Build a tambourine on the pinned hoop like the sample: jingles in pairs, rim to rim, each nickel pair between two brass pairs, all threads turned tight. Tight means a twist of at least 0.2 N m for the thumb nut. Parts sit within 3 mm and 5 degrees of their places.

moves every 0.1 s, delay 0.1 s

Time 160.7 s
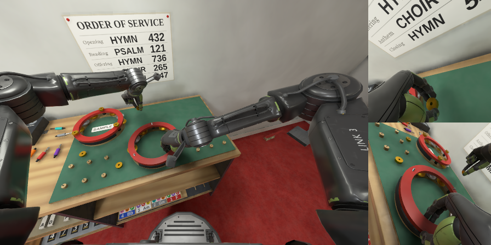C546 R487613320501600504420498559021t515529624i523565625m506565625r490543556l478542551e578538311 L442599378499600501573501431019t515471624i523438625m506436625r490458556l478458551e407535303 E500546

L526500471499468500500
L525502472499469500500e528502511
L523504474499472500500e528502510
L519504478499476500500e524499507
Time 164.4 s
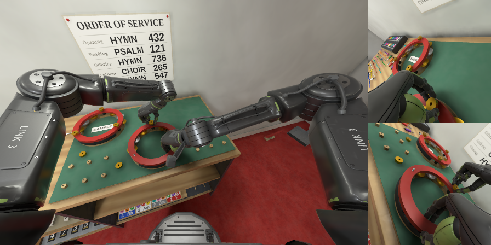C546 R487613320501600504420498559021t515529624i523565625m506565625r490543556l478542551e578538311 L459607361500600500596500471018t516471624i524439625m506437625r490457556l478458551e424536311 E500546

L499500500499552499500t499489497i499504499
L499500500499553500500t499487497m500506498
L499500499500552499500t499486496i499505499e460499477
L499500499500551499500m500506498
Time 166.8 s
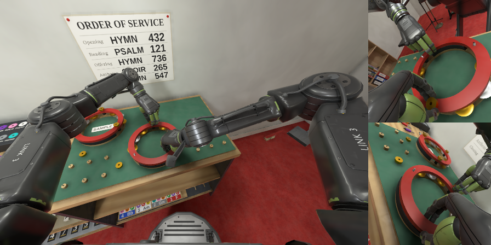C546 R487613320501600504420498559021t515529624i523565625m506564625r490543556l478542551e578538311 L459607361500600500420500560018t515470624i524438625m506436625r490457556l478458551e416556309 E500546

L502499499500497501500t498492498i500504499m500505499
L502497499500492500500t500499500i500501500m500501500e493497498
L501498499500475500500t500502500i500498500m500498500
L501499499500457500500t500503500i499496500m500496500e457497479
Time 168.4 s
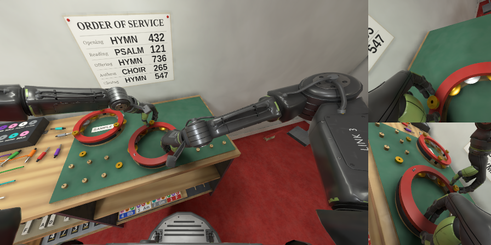C546 R487613320501600504420499559021t515529624i523565625m506564625r490543556l478542551e578538311 L459607361501600499462499408035t515478624i524428625m507428625r490460565l478461559e393533292 E500546

L501498500501456500500
L501498500500452500500e530498521
L501499499500450501500
L501498499500449501500e542500524
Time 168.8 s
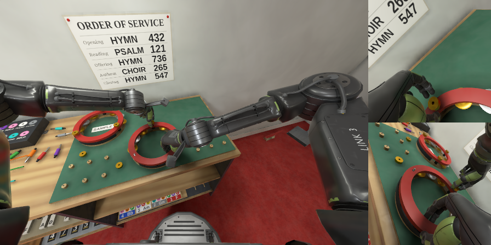C546 R487613320501600504420498559021t515529624i523565625m506564625r490543556l478542551e578538311 L459607361501600500525499403035t515478624i524428625m507428625r490460566l478460559e401532299 E500546

L501499499500449500500
L501499499500448501500
L501499498499450501500e539510516
L502499498500467500500
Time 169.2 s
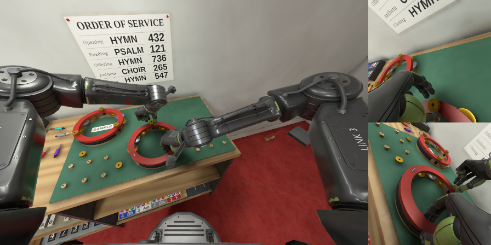C546 R487613320501600504420498559021t515529624i523565625m506564625r490543556l478542551e578538311 L458607361501600501586500449035t515478624i524428625m507428625r490460566l478460559e418534308 E500546

L501499498500487500500
hold
Rm499491497 L500499499
Lt500496500i500504500m500503500
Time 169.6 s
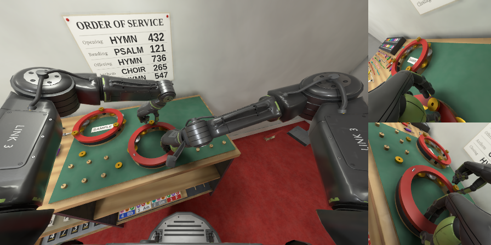C546 R487613320501600504420498559021t515529624i523565625m506564625r490543556l478542551e578537311 L459607361500600501597500477035t515478624i524428625m507428625r490460566l478460559e424535311 E500546

L502500499t500488500i500512500m500512500
L504500499500501501500t500488500i500512500m500512500
Lt501497499i500501499m500501499
L502500499500501500500t501494497i499501498m499501497r500500498l500500499
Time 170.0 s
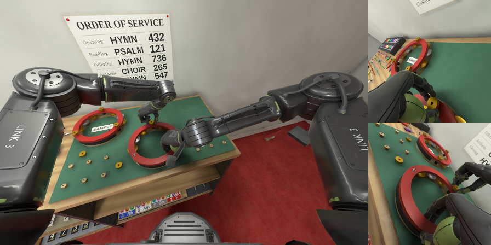C546 R487613320501600504420498559021t515529624i523565625m506565625r490543556l478542551e578537311 L459607361500600500597500476020t514471625i524436626m507436626r490460566l478460559e425536311 E500546

L501500499500505499500t502489496i498504498m499504497r500500497l501500497
L500499499500511500500t501489497i499506498r500500497
L500499499500525500500i499508498m500506498r500500497l501500497
L500499500500542500500t500489497r500500497e471490488
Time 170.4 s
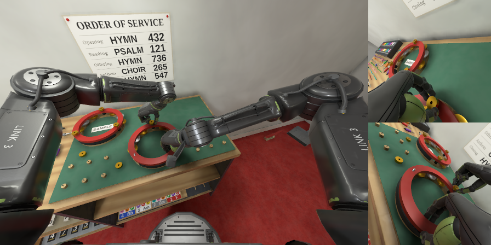C546 R487613320501600504420498559021t515529624i523565625m506565625r490543556l478542551e578537311 L460607361500600500595500468020t516469624i523435625m506435624r490460563l479460557e424535310 E500546

L500499500500550499500r500500497l500500498
L500499499499552499500i499506499r500500497l500500498e461495481
L500499499500552500500
L501500499500552500500r500499498l500499498e462501477
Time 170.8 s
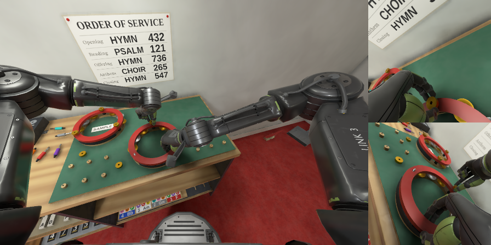C546 R487613320501600504420498559021t515529624i523565625m506564625r490543556l478542551e578537311 L460607361500600499551499414019t515469624i524436625m506436624r490460559l479460554e409532304 E500546

L501500499500548499500
L501500499500544499500e477501483
L501500499499540500500t500489497m500505499r499499499l500499498
L501500499499535500500e493498493
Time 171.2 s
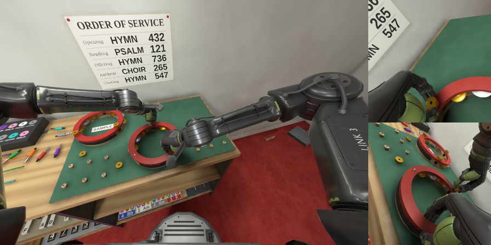C546 R487613320501600504420498559021t515528624i523565625m506564625r490543556l478542551e579538311 L460607361500600500480500402019t515469624i524436625m506436624r490459558l479459552e395532295 E500546

L501500499500531499500
L501500499500529499500r500499499e492518498
L502500499500530500500e492533501
L502500499500532500500e495538502
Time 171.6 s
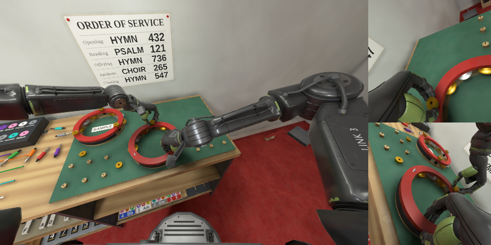C546 R487613320501600504420498559021t515529624i523565625m506564625r490543556l478542551e578538311 L460607361500600500436500423019t515470624i524436625m506436625r490458557l478458551e392535292 E500546

L501500499500533500500
L501500498500537500500
L501500499500543500500
L501500499499548500500
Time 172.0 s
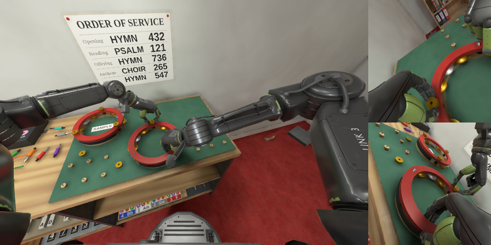C546 R487612320501600504420498559021t515528624i523565625m506564625r490543556l478542551e579537311 L460607361500600500407500464019t515470624i524437625m506436625r490458556l478458551e392548295 E500546

L502500499499551500500t499488496r500499500
L502500498500552500500
L502500498500553500500e558501529
L502499498500547501500
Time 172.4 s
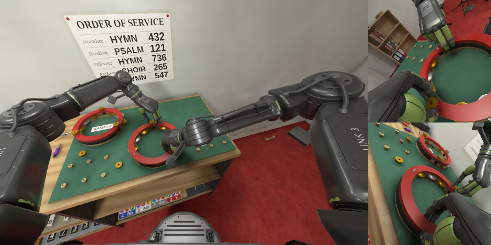C546 R487612320501600504420498559021t515528624i523565625m506564625r490543556l478542551e579537311 L460607361501600500407500537019t515470624i524437625m506436625r490457556l478458551e408554305 E500546

L502498498500527501500
L502499498499509501500
hold
hold
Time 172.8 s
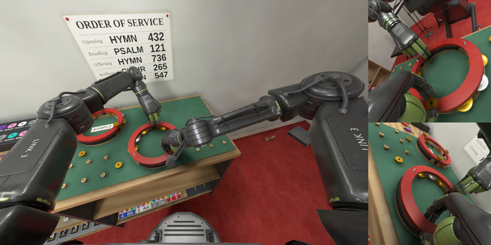C546 R487612320501600504420498559021t515528624i523565625m506564625r490543556l478542551e578537311 L460607361501600500431501573019t515470624i524437625m506436625r490457556l478458551e422554311 E500546

L501497498501498502500t499492498i499503499m500502499
L501496498501493503500t500498500i500501500m500501500
L501497498501475503500t500501500i500498500m500499500
Rt499518494 L501498499500456502500t501503500i500496500m500497500e454499481
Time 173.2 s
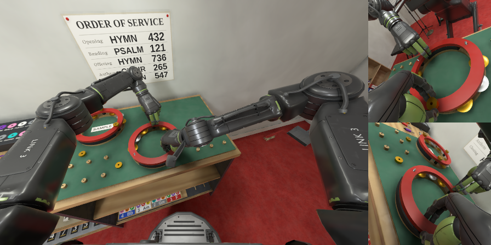C546 R487612320501600504420498559021t515528624i523565625m506564625r490543556l478542551e578537311 L460607361500600500428500570020t514471624i524436625m506436625r490457556l478458551e421553311 E500546

L499498498500448500500t501505500i500494500m500494500r500500501l500500501
L499499498501447500500t501505500i500494500m500494500r500501502l500501503e451493471
L500499499501449500500r500502506l501503504
Re500501500 L501498499500452500500t500501500r500501504l501502505e472482478
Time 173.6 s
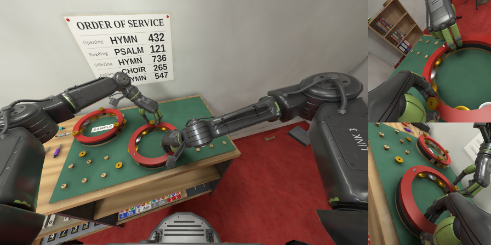C546 R487613320501600504420498560021t515529624i523565625m506564625r490543556l478542551e578538311 L460607361498600499400498505031t515476624i524430625m506431625r490458557l478459552e400553300 E500546

L501499499500457500500l500501503
L501499499501463500500r500500502l500500502e490477489
L501499499501466500500l500500502
L501499499500467500500r500500502
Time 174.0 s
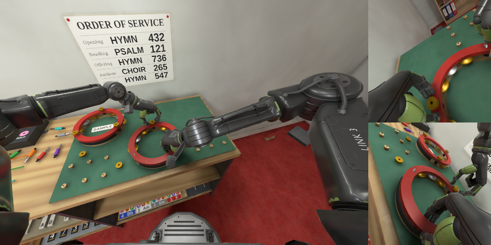C546 R487613320501600504420498560021t515529624i523565625m506564625r490543556l478542551e578538311 L460607361499600499418498443034t515478624i524429625m506429625r490459562l478461556e391543293 E500546

L502498499500467500500r500500502l501500502e506478501
L501498500500468500500r500500502
L501498500500467500500
L501499500500462500500r500501501l500500501
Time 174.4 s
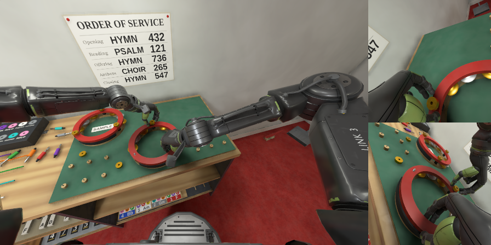C546 R487613320501600504420498560021t515529624i523565625m506564625r490543556l478542551e578538311 L460607361500600498455498411034t515477624i524429625m506429625r490459565l479461559e392535293 E500546

L501498500501457500500r500501501e520495515
L501498500501453501500
L501498500500449501500e535496523
L501499499500447501500
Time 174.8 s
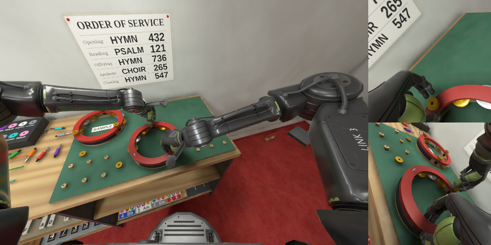C546 R487613320501600504420498560021t515529623i523565625m506564625r490543556l478542551e578538311 L460607361501600499516499401034t515477624i524429625m506429625r490460566l479461560e400533299 E500546

L501499499500447501500e542501522
L501499498500446500500
L501499498500447500500
L501499498499463501500
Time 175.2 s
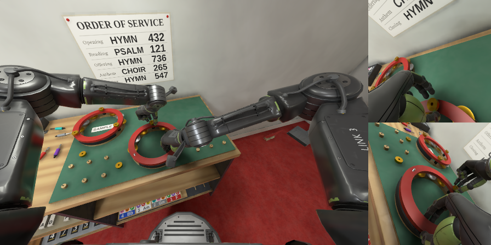C546 R487613320501600504420498559021t515529623i523565625m506564625r490543556l478542551e578538311 L459607361502600501582499443034t515477624i524429625m506429625r490460566l479461560e417534308 E500546

L501499498499485501500
L500499498500497500500
hold
Lt500499500i500502500m501501500
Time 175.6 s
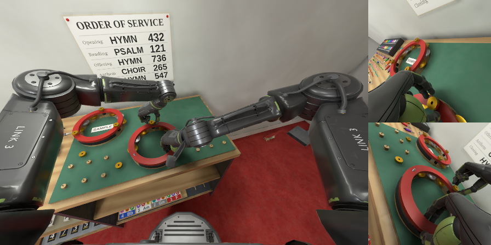C546 R487613320501600504420498559021t515529623i523565625m506564625r490543556l478542551e578538311 L460607361501600500597499474034t515477624i524429625m506429625r490460566l479461560e424536311 E500546

L500500500t500489500i500511500m501511500
L501501500500501501500i500511500
L501500499500505501500i500505500m500507500e502497500
L502500499500510500500t501499499i500498499m499499499l500500499
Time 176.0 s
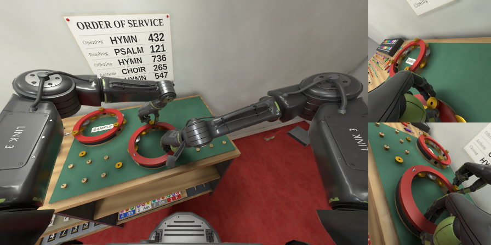C546 R487613320501600504420498559021t515529623i523565625m506564625r490543556l478542551e578538311 L460607361501600500596500473020t515471624i524437626m507435626r490460566l479461560e424537311 E500546

L501500499500524500500t501494497i499501498m499502497r500500497l501500497
L500500499500541500500t501490496i499504498m500505497
L500499499500549499500t500492498i499505499r500500497l501499497e464491484
L500499499500552499500t499490498i499506499m500506499r500500497l501500497
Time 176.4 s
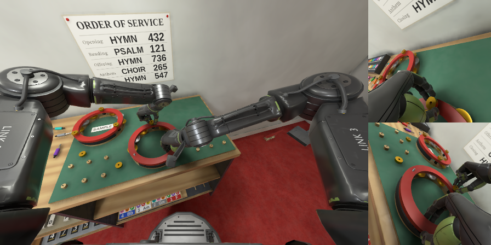C546 R487613320501600504420498559021t515529623i523565625m506564625r490543556l478542551e578538311 L460607361500600500580500440019t516469623i523436624m506435624r490460564l479461557e417534308 E500546

L500499499500552500500t499493499i500504500m500505499r500500497l500500498
L500500499500552500500m500504499r500500497l500500498e464501478
L500500499500548499500t499491497m500505498r500500497l500500498
L501500499499543499500t500489496l500499498e477502483
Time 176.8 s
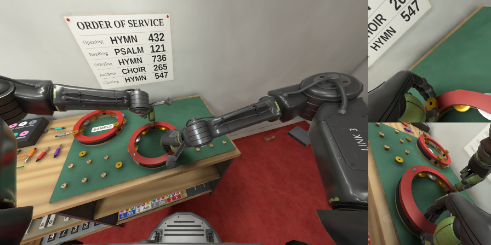C546 R487613320501600504420498559021t515529623i523565625m506564625r490543556l478542551e578538311 L460607361500600500513500401019t515470624i524437625m506436625r490460560l479461554e400533299 E500546

L501501499499540500500i499504498r500499498l500499498e488497489
L501500500500535500500t500487497i499505498m500507498
L501500500500531499500l500499499
L501500500500529499500r499499499e492518498
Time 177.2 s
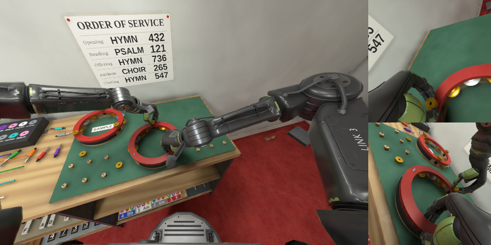C546 R487613320501600504420498560021t515529623i523565625m506564625r490543556l478542551e578538311 L460607361500600499454499411019t515470623i524438624m506436624r491459557l479460552e394532293 E500546

L501500500500530500500e492531500
L501500500500532500500e495539502
L501500500500534499500t499486496m500505498r500498499l500499499e501541506
L501500500500538500500e511537511
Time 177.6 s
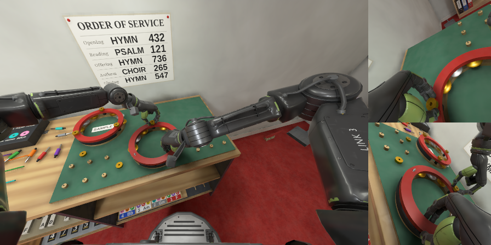C546 R487613321501600504420498560021t515529623i523565625m506564625r490543556l478542551e578538311 L460608361499600500420499441018t516471624i523438624m506437624r490459557l478459551e391544293 E500546

L501500499500544500500
L501500499499549500500
L502500499499552500500
L502500499499553500500
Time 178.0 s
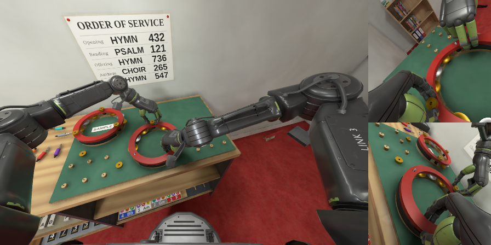C546 R487613320501600504420498560021t515529623i523565625m506564625r490543556l478542551e579538311 L460607361499600500400499500018t516470624i524438625m507436625r490457556l478458550e399555300 E500546

L502500499499553500500e559496528
L503499498499545500500
L503498498499524500500
L502499497499508500500
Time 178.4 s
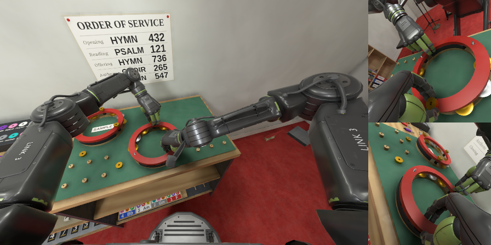C546 R487613320501600504420498560021t515529623i523566625m506564625r490543556l478542551e578538311 L460608361500600501427499568018t516470624i524438625m507436625r490457556l478458550e420555311 E500546

L501499497
hold
hold
L502498498499498501500t499492498i500502500m500504499
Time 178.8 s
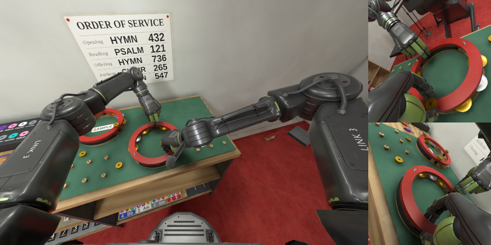C546 R487613320501600504420498560021t515529623i523566625m506564625r490543556l478542551e578538311 L460608361501600500432500573018t515470624i524438625m507436625r490457556l478458550e423555311 E500546

L502496498499492502500t500499500i500501500m500501500
L501497498499475501500t500502500i500498500m500498500
L501498498500457501500t500503500i500496500m500496500e452499481
L499499498500449500500t500505500i500493500m500494500r500501501l500501501
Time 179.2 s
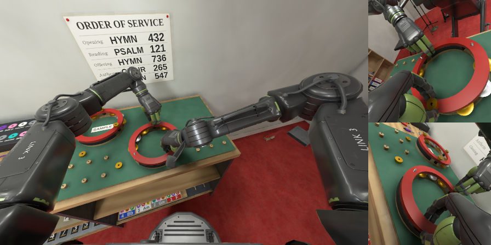C546 R487613320501600504420498560021t515529623i523566625m506564625r490543556l478542551e578538311 L460607361499600499419500559021t515472624i524437625m507435625r490457556l478458550e417555309 E500546

L499498498500447500500i500494500r500501502l501503503
L500499498500449500500r500502506l500501504e459491472
L501499499501452500500i500498500r500501504l500501503
Re500499500 L501499499501458500500l501501505e480478483
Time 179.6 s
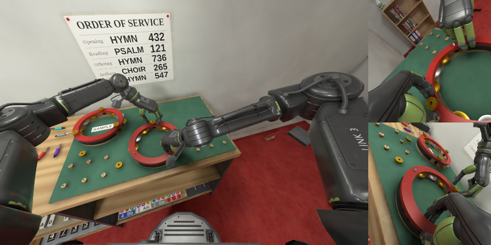C546 R487612320501600504420498560021t515529623i523566625m506564625r490543556l478542551e579538311 L460607361499600498401499486032t514477624i524430625m507429625r490459559l478460553e396553298 E500546

L502499499501464500500r500502503l501501504e490468489
L501498499500467500500r500502503l501500504e498468495
L501498499500468500500r500501503l500500502
L501499499500469500500
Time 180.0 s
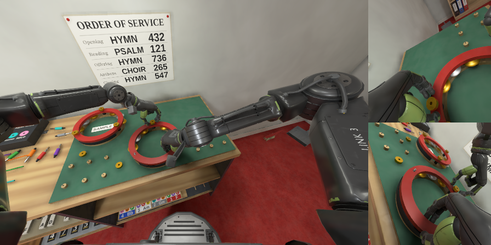C546 R487613320501600504420498560021t515529623i523566625m506564625r490543556l478542551e578537311 L460607361500600499425499434033t514477624i524429625m507429625r490461563l479461558e391541292 E500546

L501499499500469500500r500499501e507483502
L501498499500469500500r500499501
L501498500501465500500r500499501
L500498500501460500500
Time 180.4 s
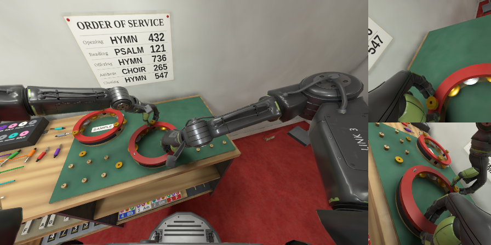C546 R487613320501600504420498560021t515529623i523565625m506564625r490543556l478542551e578537311 L460607361501600499462499407033t514477624i524429625m507429625r490460565l478461559e393534293 E500546

L501498500501455500500e524497518
L501498500500451501500
L502498500500448501500e540498525
L501499499500446501500
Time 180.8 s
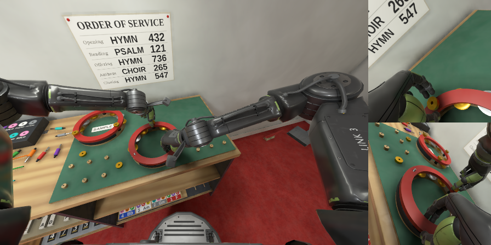C546 R487613320501600504420498560021t515529623i523565625m506564625r490543556l478542551e578537311 L460607361501600500527500404033t514477624i524429625m507429625r490460566l478461559e402533300 E500546

L501499498500447501500e544503521
L501499498500447500500
L501499498500457500500
L501500498499478500500
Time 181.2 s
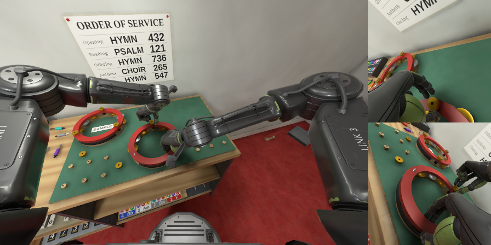C546 R487613320501600504420498559021t515529623i523565625m506564625r490543556l478542551e578537311 L460607361501600502588500453033t514477624i524429625m507429625r490460566l478461559e420534309 E500546

hold
hold
L501499500500501501500t501495500i500503500m500504500
L501500501499502501500t501488500i500510500m500512500
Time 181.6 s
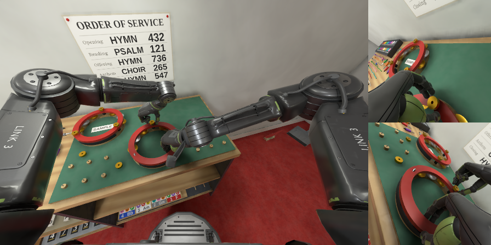C546 R487613320501600504420498559021t515529623i523565625m506564625r490543556l478542551e578537311 L460607361501600501596499471033t514477624i524429625m507429625r490460566l478461559e424536311 E500546

L501500500499506501500i500510500m500512500
L501499499500513500500t500501500i500500501m499500500
L501500499500529499500t500496498i499498499m499500498r500500499l500500499e480491492
L501500499500544499500t500490496i499501498m500503497r500500497l501500497
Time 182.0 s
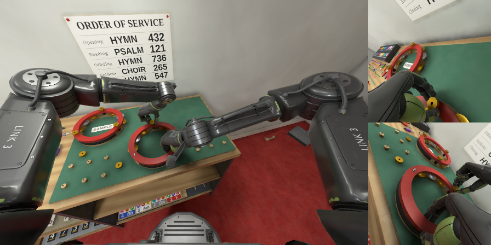C546 R487613320501600504420498559021t515529623i523565625m506564625r490543556l478542551e578537311 L460607361499600500592501462021t515471625i524435626m506435626r490460566l478461559e423536310 E500546

L501499499500551500500t501488496i499504498m500506497
L500499499500552500500t500492498i499502500r500500497l501499497e458497479
L499499499500552499500t499492498i500502500r500500497
L500499499500550499500r500500497l500500498e464502477
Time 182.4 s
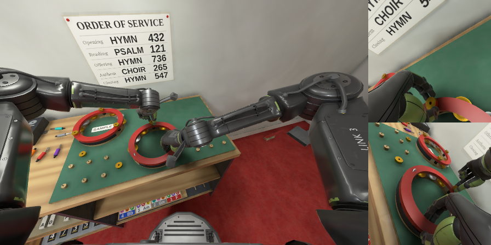C546 R487613320501600504420498560021t515529623i523565625m506564625r490543556l478542551e578537311 L460608361499600500543500410018t517468623i523436624m506434625r490460563l479461556e407533303 E500546

L500499499500546499500t498489497i500504499m500507498r500500497l500500498
L500500500500541499500l500499498e481499485
L500500500500537499500t498491498i500502500m500506499r500499497l500499498
L500499500500533500500t498489497l500499498
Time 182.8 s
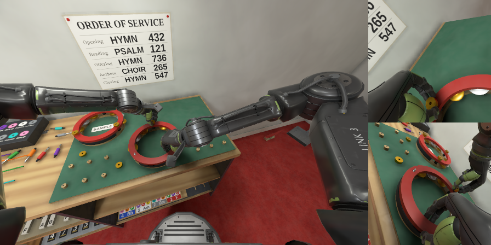C546 R487613320501600504420498560021t515529623i523565625m506564625r490543556l478542551e578537311 L460607361500600500474500403018t517469624i523437624m506435624r491460559l479460553e395533295 E500546

L500500500500530500500i499502499m500506498
L501500500500529500500t498488496r499499499l500499499e494518499
L501500500500530500500e494531501
Rt501517495 L501500500499532500500e497539503
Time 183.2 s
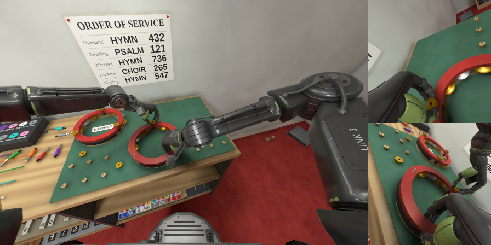C546 R487613321501600504420498560021t515529623i523566625m506564625r490543556l478542551e578537311 L460607361500600500433500426018t517469624i523437624m506436625r490459557l478459551e392536293 E500546

L501499500499534499500i500502500r500498499e503540507
L501499500499538499500e513538512
L501500500499545500500
L501500499499550500500
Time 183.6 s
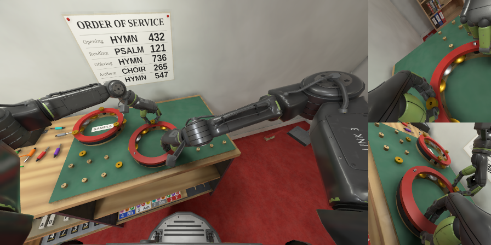C546 R487612321501600504420498560021t515529624i523566625m506564625r490543556l478542551e578537311 L460607361500600500405500469018t517469624i523437625m506435625r490457556l478458551e393552295 E500546

L502499498499551499500
L502499498499552499500t496489497i500503499e554500531
L502499498499553500500
L503498498499541500500
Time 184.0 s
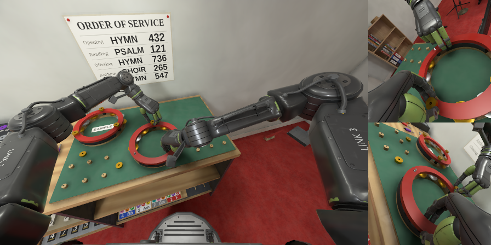C546 R487613320501600504420498560021t515529624i523566625m506564625r490543556l478542551e578537311 L460608361501600500410501543018t517469624i523437625m506435625r490457556l478458551e411556307 E500546

L503498497499520500500
hold
hold
hold
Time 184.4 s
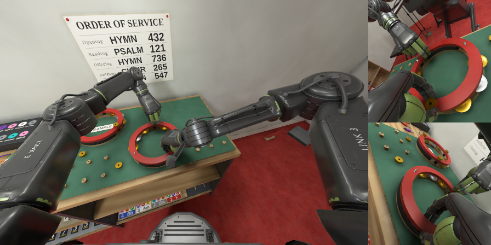C546 R487613320501600504420498559021t516528624i523566625m506564625r490543556l478542551e578537311 L460608361501600500432501573018t515469624i524438624m506435625r490457556l478458551e423555311 E500546

Lt499490497m500506498
Rt499518494 L502498498499499501500t499495499i500501500m500503499
L502497498499497501500t500499500i500499500m500501500
L501497498500485501500t500502500i500498500m500498500e483497495
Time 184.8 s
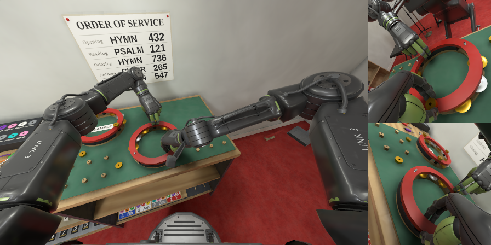C546 R487613320501600504420498560021t516528624i523566625m506564625r490543556l478542551e578537311 L460607361500600500431501573018t515470624i524438624m506435625r490457556l478458551e424555312 E500546

L500498498501465501500t500503500i500495500m500496500
L499498498500452501500t500506500i500494501m500494500r500501502l500501501
L499499498500448500500i500495501m500495500r500500504l500500503e449497474
L500499499501448500500i500496501m500498500r500501504l500501503
